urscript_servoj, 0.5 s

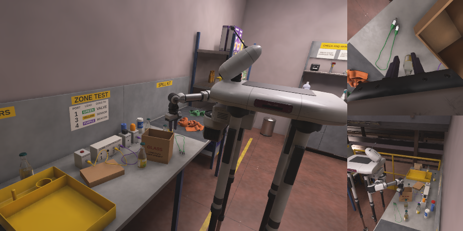R joints 86 110 -76 134 -69 91 69, 552 -102 1037, -2 -10 -99, 33 94 -10, 32. Torso joints 659. Base. Camera -13 1025 1562, 43 -85 -32, -88 -48 9
servoj([1.5012, 1.9186, -1.3224, 2.3361, -1.2032, 1.5901, 1.1978])
rq_move(182)
set_torso([0.659])
set_base([0.000, 0.000, 0.0000])

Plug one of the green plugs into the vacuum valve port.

servoj([1.4715, 1.8697, -1.6391, 2.3551, -1.3100, 1.5661, 1.7152])
set_base([0.000, 0.000, -0.0002])
